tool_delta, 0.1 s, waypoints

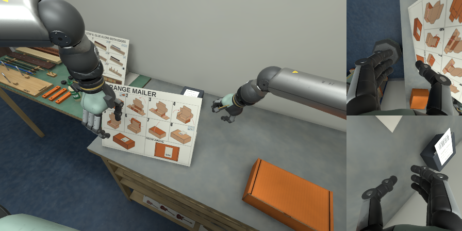R 220 563 541, -20 88 43, -43 -47 77, 30, tips 0 -25 145, 23 23 147, 0 23 147, -23 23 147. L -203 413 349, 0 100 0, 53 0 85, 50, tips 0 35 145, 23 -33 147, 0 -33 147, -23 -33 146. Base. Camera 685, 0 73 68, 100 0 0

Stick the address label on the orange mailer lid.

R514549543453498505501t500500501i500500500m500500500r500500500 L501500500500500500501t500500500i500500500m500500500r500500500 B500500500
